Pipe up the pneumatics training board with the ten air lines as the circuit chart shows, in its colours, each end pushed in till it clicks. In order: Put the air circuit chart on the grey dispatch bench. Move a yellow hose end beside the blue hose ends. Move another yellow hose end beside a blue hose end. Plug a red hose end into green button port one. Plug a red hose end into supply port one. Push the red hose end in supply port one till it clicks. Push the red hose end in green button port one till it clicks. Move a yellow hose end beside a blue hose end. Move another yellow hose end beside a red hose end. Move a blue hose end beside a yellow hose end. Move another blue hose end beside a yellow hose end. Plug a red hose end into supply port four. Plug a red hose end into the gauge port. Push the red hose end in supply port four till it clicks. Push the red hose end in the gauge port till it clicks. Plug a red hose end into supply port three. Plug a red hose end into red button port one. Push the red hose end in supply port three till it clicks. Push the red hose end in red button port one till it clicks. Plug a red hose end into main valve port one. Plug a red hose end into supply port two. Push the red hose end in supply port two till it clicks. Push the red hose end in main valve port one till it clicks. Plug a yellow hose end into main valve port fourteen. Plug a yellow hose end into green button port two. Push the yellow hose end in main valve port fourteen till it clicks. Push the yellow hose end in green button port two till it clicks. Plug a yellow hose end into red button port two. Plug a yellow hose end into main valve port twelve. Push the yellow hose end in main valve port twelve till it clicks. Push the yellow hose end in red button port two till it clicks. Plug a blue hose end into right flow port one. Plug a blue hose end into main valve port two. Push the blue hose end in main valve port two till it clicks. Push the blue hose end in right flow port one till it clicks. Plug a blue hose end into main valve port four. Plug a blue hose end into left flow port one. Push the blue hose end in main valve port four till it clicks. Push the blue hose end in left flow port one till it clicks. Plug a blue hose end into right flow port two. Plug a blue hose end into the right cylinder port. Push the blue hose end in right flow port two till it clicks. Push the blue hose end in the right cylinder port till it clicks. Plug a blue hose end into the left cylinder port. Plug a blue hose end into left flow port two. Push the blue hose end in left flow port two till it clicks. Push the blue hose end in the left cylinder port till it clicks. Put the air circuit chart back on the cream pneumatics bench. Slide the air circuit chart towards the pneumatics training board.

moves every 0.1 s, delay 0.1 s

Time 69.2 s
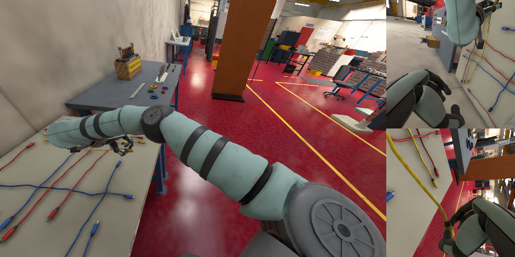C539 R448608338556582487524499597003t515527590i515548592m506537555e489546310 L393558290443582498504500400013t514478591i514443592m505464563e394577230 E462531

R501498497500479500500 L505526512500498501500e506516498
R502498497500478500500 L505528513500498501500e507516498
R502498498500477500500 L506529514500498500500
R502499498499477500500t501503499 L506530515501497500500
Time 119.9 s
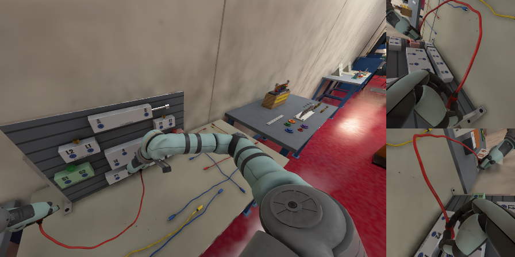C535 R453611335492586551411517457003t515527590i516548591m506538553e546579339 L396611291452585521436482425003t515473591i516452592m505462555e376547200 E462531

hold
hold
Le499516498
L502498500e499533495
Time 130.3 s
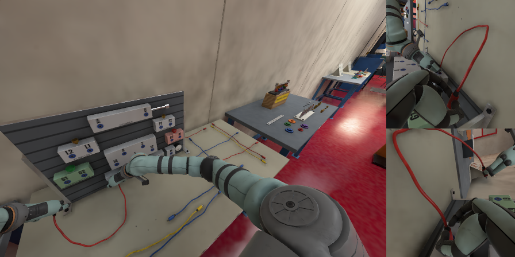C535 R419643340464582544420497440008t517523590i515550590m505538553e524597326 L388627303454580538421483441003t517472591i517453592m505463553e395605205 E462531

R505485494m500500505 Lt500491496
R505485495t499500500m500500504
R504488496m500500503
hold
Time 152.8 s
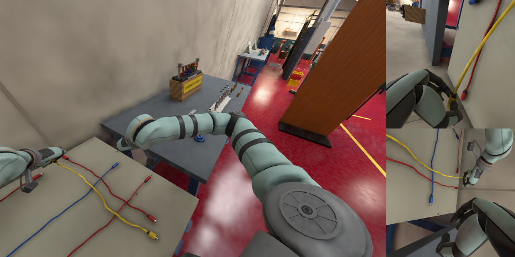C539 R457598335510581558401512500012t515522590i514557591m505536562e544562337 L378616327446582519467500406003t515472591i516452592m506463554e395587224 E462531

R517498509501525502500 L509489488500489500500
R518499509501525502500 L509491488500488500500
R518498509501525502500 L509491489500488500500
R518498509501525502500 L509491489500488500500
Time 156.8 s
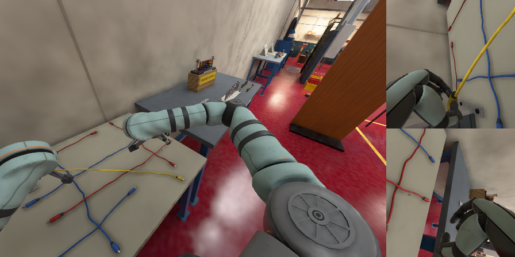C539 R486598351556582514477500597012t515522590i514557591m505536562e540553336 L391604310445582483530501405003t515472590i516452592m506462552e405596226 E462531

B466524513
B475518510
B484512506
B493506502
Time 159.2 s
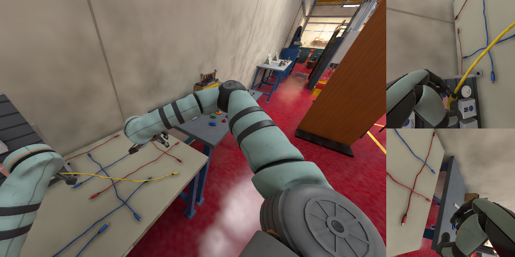C536 R480598358556582514477499597012t515522590i514557591m505536562e530534338 L384605316445582483530501405003t515472590i516452592m506462552e414604238 E462531

R500490499e493480493 L501491499500500500500e517488501
Re494490496 L501498499e513496502
Le506500502
hold
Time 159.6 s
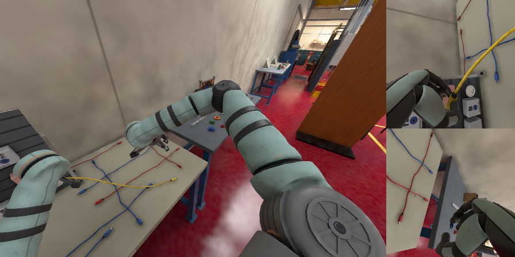C535 R477602361556582513476500597012t515522590i514557591m505536562e526532338 L382609319445582483531500405003t515472590i516452592m506462552e419607241 E462531

hold
hold
R502504497
R503513496500499500500
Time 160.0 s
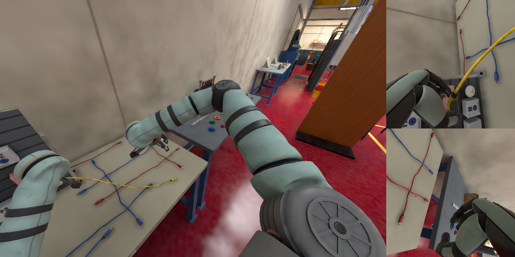C535 R478602361556582513476500597012t515522590i514557591m505536562e526532337 L382609319445582483531500405003t515472590i516452592m506462552e419607240 E462531

R504526495500498500500
R504536495500497500500
R505543494500497500500
R506547493501497500500
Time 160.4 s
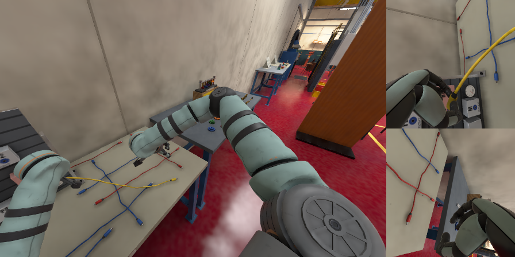C535 R479613360556582515474500597012t515522590i514557591m505536562e525539339 L382609319445582483531501405003t515472590i516452592m506462552e419607241 E462531

R507549493501497500500
R507549492500497501500
R506545493500497501500
R505539494500497501500
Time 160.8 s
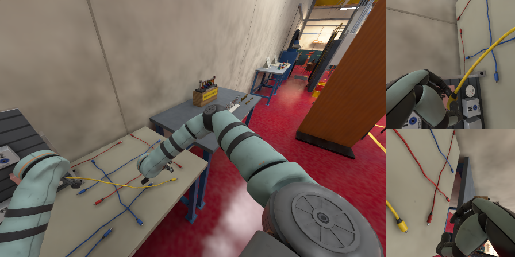C535 R482638357555582518469500595012t515522590i514557591m505536562e522556339 L382609319445582483531501405003t515472590i516452592m506462552e419607241 E462531

R504529495
R503518496500499500500
R502507498
hold
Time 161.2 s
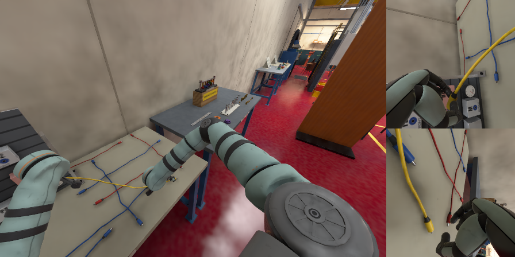C535 R483650355555581519467500594012t515522590i514557591m505536562e521563338 L382609319445582483531501405003t515472590i516452592m506462552e419607240 E462531

hold
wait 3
R500498498
hold
hold
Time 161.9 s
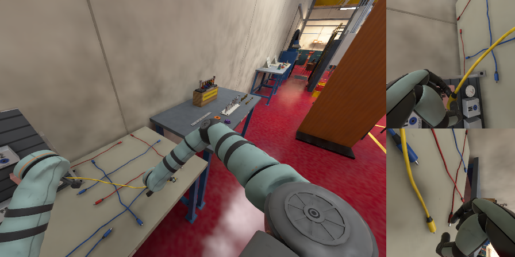C535 R483650355554582519467500594012t515522590i514557591m505536562e521563339 L382609319445582483531501405003t515472590i516452592m506462552e419607241 E462531

R500498499
hold
R500501499
R500504499500499500500
R500509499
R499513499500499501500
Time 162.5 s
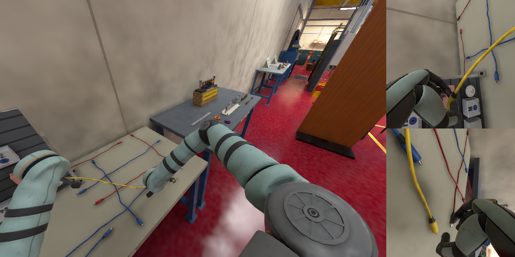C535 R483653355554582519466500594012t515522590i514557591m505536562e521565338 L382609319445582483531501405003t515472590i516452592m506462552e419607241 E462531

R499513499
R500512498500499500500
R500509499
R500505499
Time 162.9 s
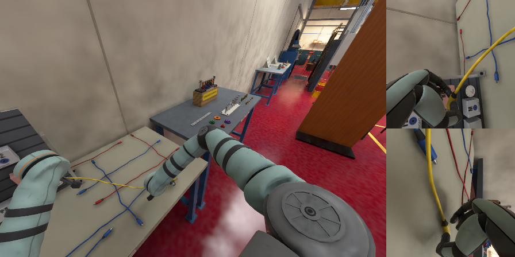C535 R483658355554582520465500594012t515522590i514557591m505536562e520569337 L382609319445582483531501405003t515472590i516452592m506462552e419607241 E462531

R500502499
hold
hold
R501498499t500502501i500498501
R501497499t500504501i500496501
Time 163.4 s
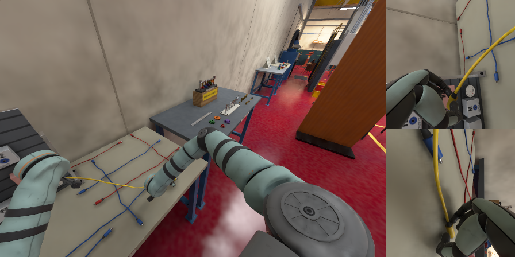C535 R483660355554582520465500594012t515522590i514557591m505536562e520571337 L382609319445582483531501405003t515472590i516452592m506462552e419607241 E462531

Ri500495500
Rt500504500i501495500
Ri501495500
R500498499i501495500
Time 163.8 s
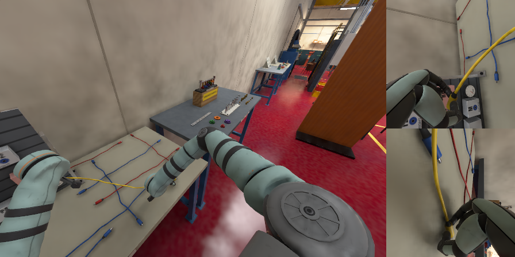C535 R483659355554582520465500594005t515526591i515551592m505536562e520570337 L382609319445582483531501405003t515472590i516452592m506462552e419607241 E462531

Rt500502500i500495500
Rt500499499i500498499
R500498499t500502498i500497498m500500498
R500496499t500506496i501494495m500500497
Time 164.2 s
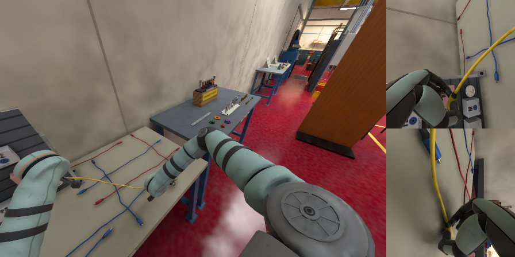C535 R483659355554582520465500594004t515526590i515549592m505536562e520570337 L382609319445582483531501405003t515472590i516452592m506462552e419607241 E462531

R501492499i501494496 L501499498
R501487499t501508497i501493497m500500497 L502500496500499500500e495500498
R501480500 L506504490500496500500e495503494
R502473501m500500497 L510509483500494500500e497508489
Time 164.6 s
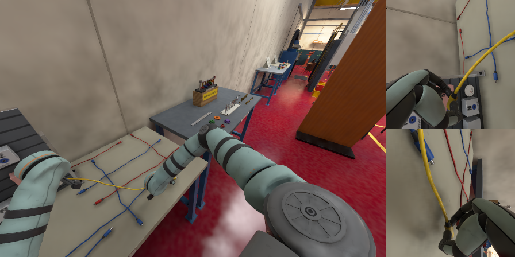C535 R483654355554582520465500594003t514527590i515548592m505536558e521566338 L383610317446582481533501406003t515472590i516452592m506462552e418608239 E462531

R503467501500499500500 L515515477500492500500e498511484
R504465502500497500500 L518519471499490499500e498513481
R506465504500493500500m500500497 L520521468499488499500e499513480
R507467506500489500500 L520522469500488500500e505515481
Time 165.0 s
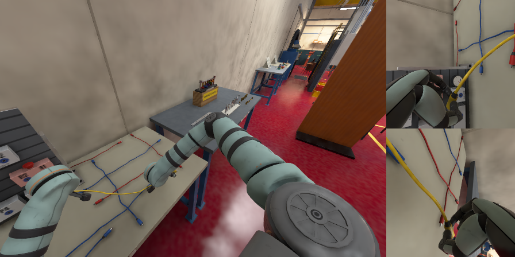C535 R484640357552582523460500591003t515527590i515548592m505536556e527555341 L391618305449582474546500411003t515472590i516452592m506462552e418614230 E462531

R508470508500486499500 L519521471500488500500e515517484
R509474508501485499500 L517518474499489500500
R508481506501488500500i502492496m500501499 L513513480499492500500
R505488503500493500500 L508508487499495499500
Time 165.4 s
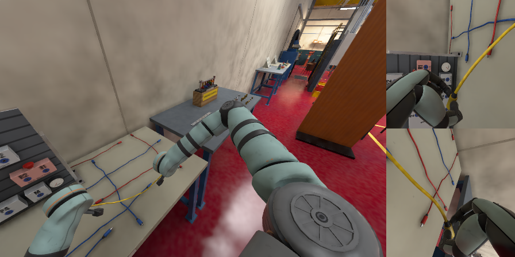C535 R487629361546582534442499581003t515527590i515548592m505537554e538547342 L398626295453582467559501419003t515472590i516452592m506462552e424621224 E462531

R502493501500496500500 L503503493
L501500497500499500500
hold
hold
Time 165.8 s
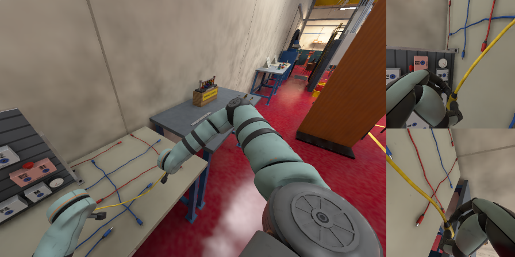C535 R488628361545582535439500579003t515527590i517548592m505537553e541546342 L399627293454582465561500421003t515472590i516452592m506462552e426622223 E462531

L500498499
hold
hold
L499499498
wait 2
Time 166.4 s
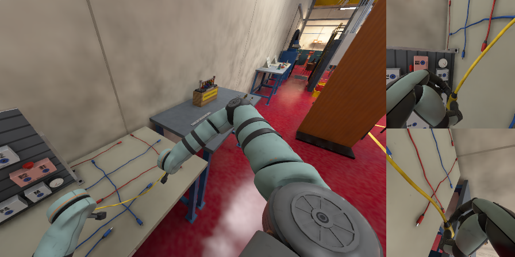C535 R488628361545582535439499579003t515527590i517548592m505537553e541546342 L398627293454582465561500421003t515472590i516452592m506462552e426622223 E462531

hold
B499497502
B495489508
B490477517
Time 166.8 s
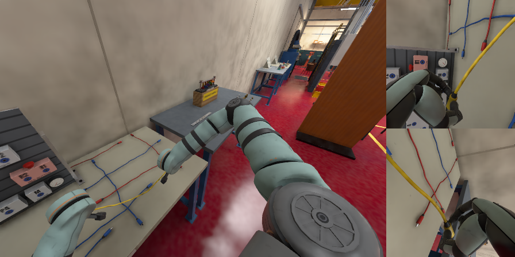C535 R488628361545582535439500579003t515527590i517548592m505537553e541546342 L399628293455582465561500421003t515472590i516452592m506462552e427622223 E462531

B485465525
B482456531
B479449536
B478444540
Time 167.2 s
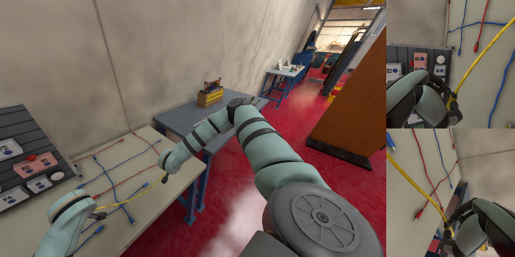C535 R489628362545582536439499579003t515527590i517548592m505537553e541546342 L399627293454582465561500421003t515472590i516452592m506462552e424622224 E462531

Rt502507497 B478443541
B478445539
B480450535
B483457530
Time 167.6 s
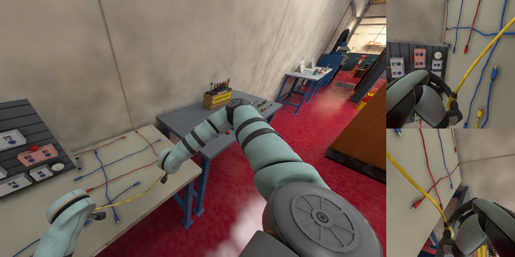C535 R487628362545582535439499579003t515527590i517548592m505537553e539546342 L398627293454582465561500421003t515472590i516452592m506462552e425622223 E462531

B486467524
B490478516
hold
hold
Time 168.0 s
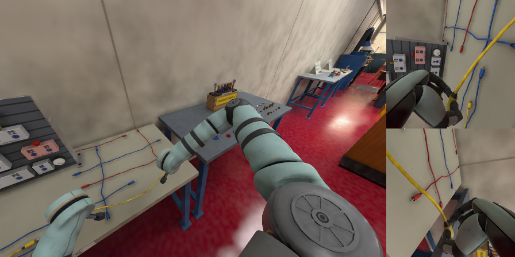C535 R486628361545582535439499579003t515527590i517548592m505537553e538546342 L397627292454582465561500421003t515472590i516452592m506462552e423622222 E462531

hold
hold
L504497500
hold
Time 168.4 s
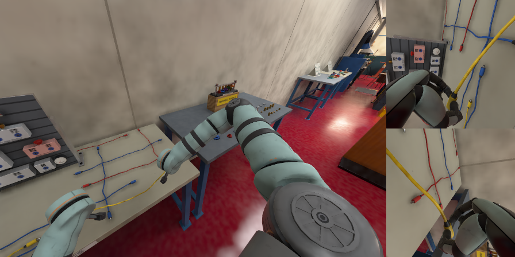C535 R488628361545582535439500579003t515527590i517548592m505537553e541546343 L399628293455582465561500421003t515472590i516452592m506462552e427622223 E462531

hold
hold
hold
hold
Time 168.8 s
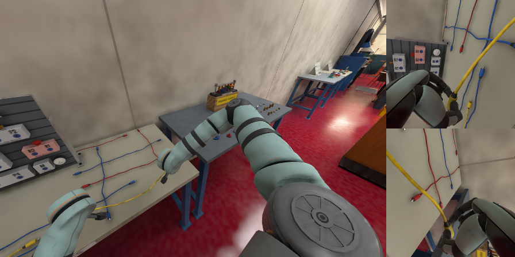C535 R488628361545582535439499579003t515527590i517548592m505537553e540546342 L398627293454582465561500421003t515472590i516452592m506462552e426622223 E462531

hold
R502503499 L500503497
R504510499 L499510495
R505519498 L498519492
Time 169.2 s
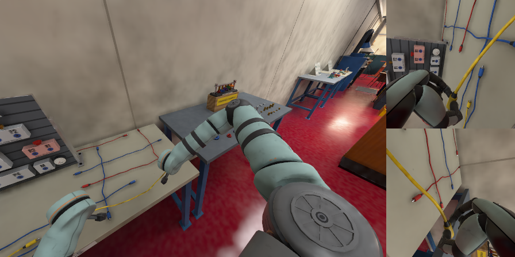C535 R488629362545582535439499579003t515527590i517548592m505537553e541547343 L398629292454582465561500421003t515472590i516452592m506462552e426622222 E462531

R505526498 L496526490
R505530498 L496530491
R505531498 L497532492e491501485
R504530498 L499531494e491500488
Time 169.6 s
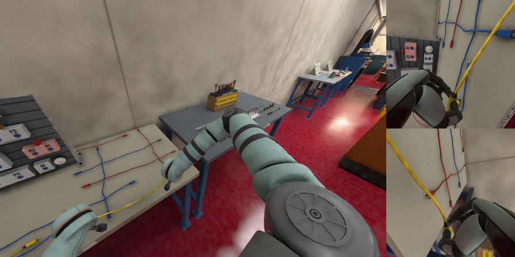C535 R491644361545582535439500579003t515527590i517548592m505537553e539557343 L397643289454582465561500421003t515472590i516452592m506462552e423624214 E462531

R502527499500500500500 L499528497
R501523499 L500524498
R500519499e493512498 L500520498
R501514499 L500515498
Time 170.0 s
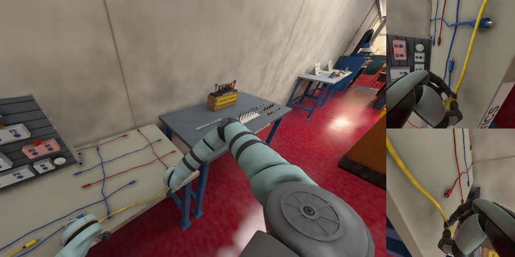C535 R491654361546582535439500579003t515527590i517548592m505537553e537564342 L397654288454582465561500421003t515472590i516452592m506462552e421624211 E462531

R500510498t502507498i500492495 L500511499
R500506498 L500507499
R500503499 L501503499
R500501499 L501501499
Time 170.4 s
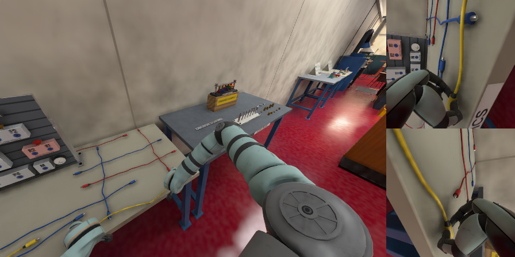C535 R491659361545582535439500579003t517527591i515547592m505537553e535567341 L397659288454582465561500421003t515472590i516452592m506462552e421624211 E462531

hold
hold
hold
hold
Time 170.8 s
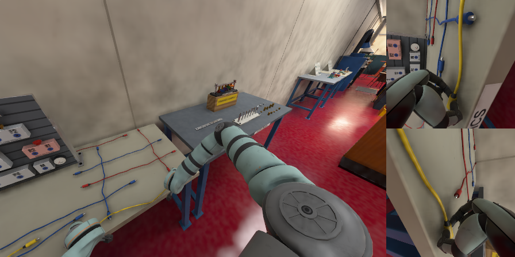C535 R491659361545582535439500579003t517527591i515547592m505537553e535568341 L397659288454582465561500421003t515472590i516452592m506462552e421624211 E462531

R501498500t500504498i501496498 L500498499t500496498i500504498
R501497500t500501500i500499500 L500497499500499500500t500499500i500501500
Rt500499500i500501500 L501497499t500501500i500499500
Rt500498500i500502500 Lt500502500i500498500
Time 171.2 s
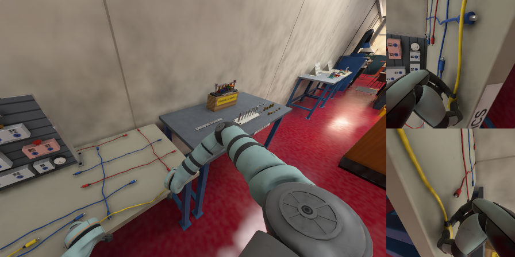C535 R492659361545582535439500579004t517526591i515548592m505537553e535567341 L397659288455582465561500421004t515473591i515451592m506462552e421624211 E462531

Rt500498500i500502500 L500498499t500502500i500498500
R500497499t500497500i500503500 L500497499t500503500i500497500
R500493499t499494500i499508500m500499503 L500493499t500506501i500493500m500501503
R500487499t498496499m500499506 L500488499t500504500i499494499m500501505
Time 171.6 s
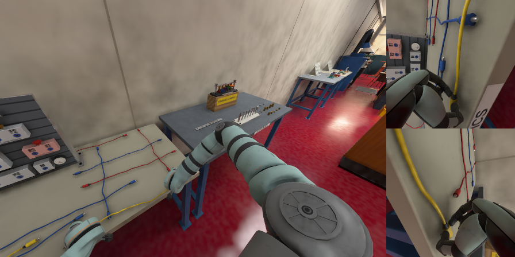C535 R492658361545582535439500579008t517523591i515551592m505537553e535567341 L397658288455582465561500421008t514476591i515448592m506462552e422624211 E462531

R501480499t498499499m500499506 L500480499e498498502
R501475499m500500505 L500475499m500500505
R500477499t499501500m500500504 L500477499m500500505
R500483499 L500483499m500500505
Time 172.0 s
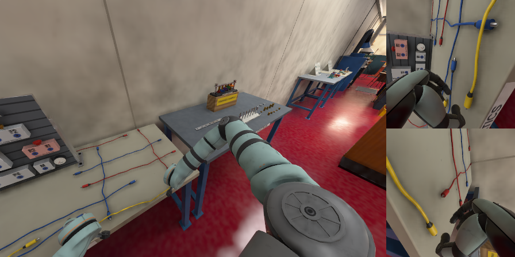C535 R492649361545582535439500579013t515521590i514557592m505536560e538561342 L397649288455582465561500421013t514479591i514443591m506463559e422624212 E462531

R500489499 L500490499
hold
hold
hold
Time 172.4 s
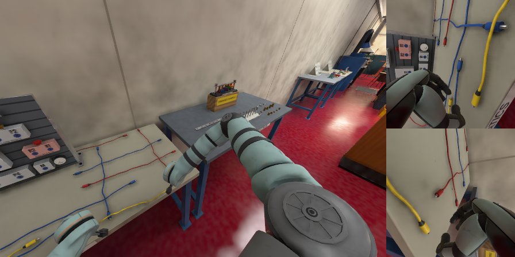C535 R491646361545582535439500579013t514521590i514558592m505536562e539559343 L396646288455582465562500421013t514479591i514443591m506463562e422624212 E462531

hold
hold
R499495505e498495500 L503495501
R496490512499499500500 L505490504501501500500
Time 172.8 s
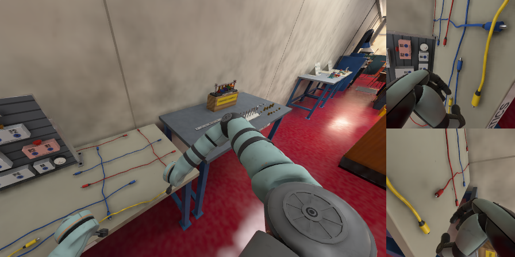C535 R491646362545582535439500579013t514521590i514558592m505536562e539558343 L397646288455582465562500421013t514479591i514443591m506463562e423624213 E462531

R493484521499498500500 L507484507501502500500
R491479530500497500500 L510478510500503500500
R489474537500497500500 L512474512500504500500
R489472539500497500500 L513473513500504500500
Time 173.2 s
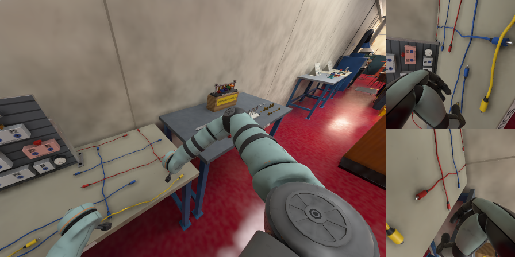C535 R488639373544582536436501577013t514521590i514558592m505536562e540554343 L400639292454582467559500419013t514479591i514443591m506463562e424624217 E462531

R489473537501497500500e497486499 L513473513500503500500e505494520
R490476532501497501500 L511476511500503500500
R492481524 L508482507
R495487515500499500500 L505488504500501501500
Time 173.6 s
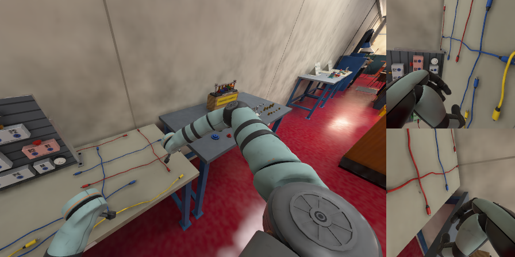C535 R483629389543582538433501575013t514521590i514558592m505536562e540548342 L405629298452582469554500416013t514479591i514443591m506463562e427622224 E462531

R497492506500499500500 L503493502
hold
hold
hold
hold
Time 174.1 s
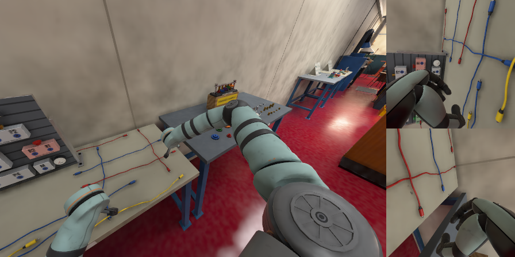C535 R482627392542582538433501574013t514521590i514558592m505536562e539547342 L406626299451582469554500416013t514479591i514443591m506463562e429621227 E462531

hold
Re508513501
Re514528502
Re515533501
Re514534499
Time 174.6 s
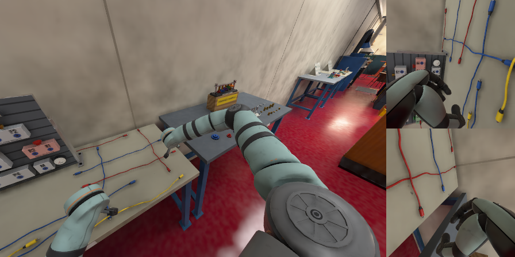C535 R482627392543582538433501574013t514521590i514558592m505536562e545556343 L406626299451582469554500416013t514479591i514443591m506463562e429621227 E462531

Re514537496
Re510537494
Re507536493
Re504538491
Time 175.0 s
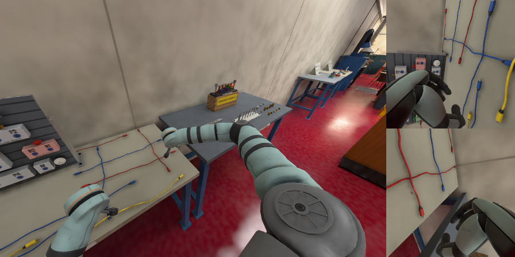C535 R482627392542582537433501574013t514521590i514558592m505536562e549568341 L406627299451582469554500416013t514479591i514443591m506463562e428621226 E462531

Re502539489
Re498539486
Re495540483
Re491538481
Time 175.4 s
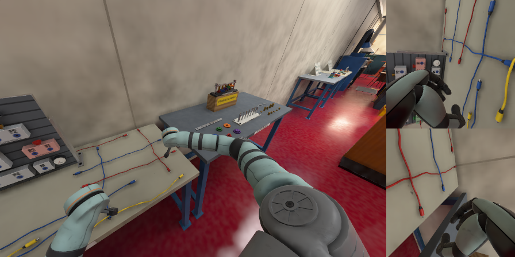C535 R482627392542583537433501574013t514521590i514558592m505536562e550589335 L406626299451582469554500416013t514479591i514443591m506463562e429621227 E462531

Re487537480
Re489525485
R499499498
hold
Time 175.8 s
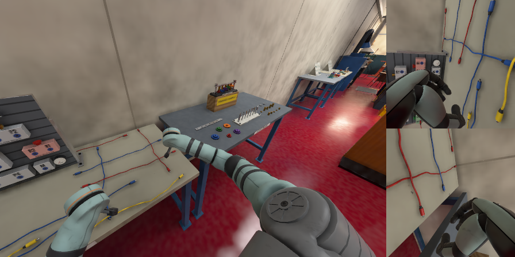C535 R483627392542583537433501574013t514521590i514558592m505536562e547599329 L406627299451582469554500416013t514479591i514443591m506463562e429621227 E462531

hold
L500499498
B501500500
B507502500
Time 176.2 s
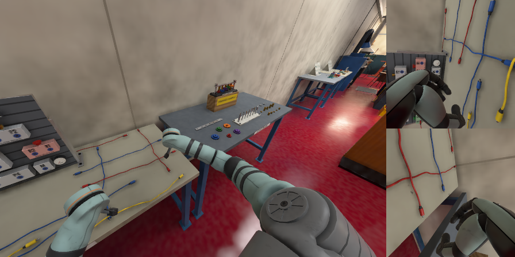C535 R482627392542582538433501574013t514521590i514558592m505536562e547599329 L406627299451582469554500416013t514479591i514443591m506463562e428621227 E462531

B518505500
B530508500
B541511500
B549514500
